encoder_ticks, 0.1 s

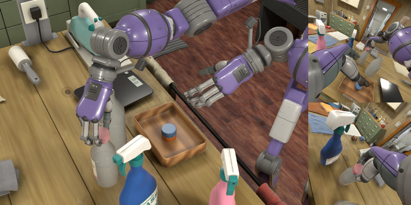R joints 93 27 -27 35 47 -69 -19, 706 -350 177, 0 0 -100, 98 17 0, 35, tips 15 22 124, 24 72 125, 6 72 125, -10 43 56. L joints 97 9 -88 108 20 -67 139, 471 -225 231, 14 -81 -57, -98 -17 0, 87, tips 15 4 125, 21 -98 125, 4 -98 125, -12 -99 122. Torso joints 477. Camera 1203 179 917, -60 -44 -67, -58 81 -2
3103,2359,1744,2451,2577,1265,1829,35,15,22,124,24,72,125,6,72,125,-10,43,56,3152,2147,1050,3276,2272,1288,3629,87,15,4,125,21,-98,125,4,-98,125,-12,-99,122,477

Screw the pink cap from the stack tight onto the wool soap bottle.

3098,2359,1745,2452,2578,1269,1828,21,16,47,117,22,58,122,6,60,121,-10,43,56,3152,2147,1050,3276,2273,1288,3629,88,15,4,125,21,-98,125,4,-99,125,-12,-99,122,477
